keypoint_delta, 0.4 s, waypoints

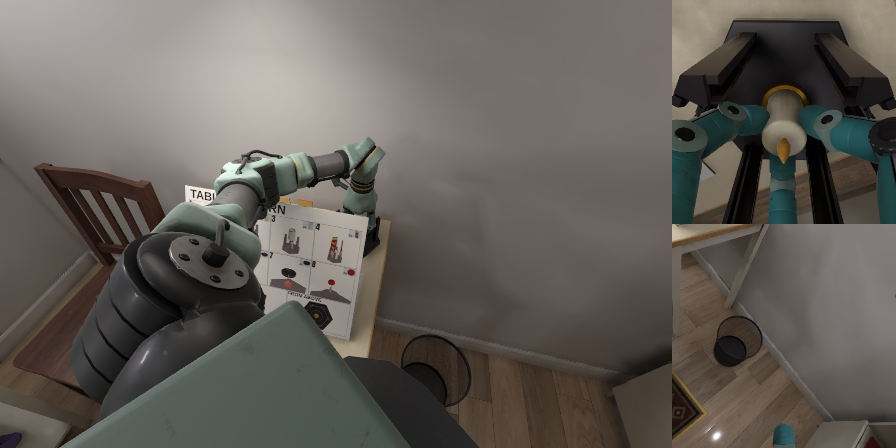R 441 297 -69, -21 52 83, 97 -2 26, 142, tips 0 -82 147, 71 41 147, -71 41 147. L 60 653 595, -2 100 0, 24 1 97, 20, tips 0 19 145, 16 -10 146, -14 -9 146. Base. Head 52 47. Camera 714, 0 73 68, 100 0 0

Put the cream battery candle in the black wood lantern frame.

R499500499501500501501500501 L500500500495499481504499520t500485493i480513487m519512487 B500500500
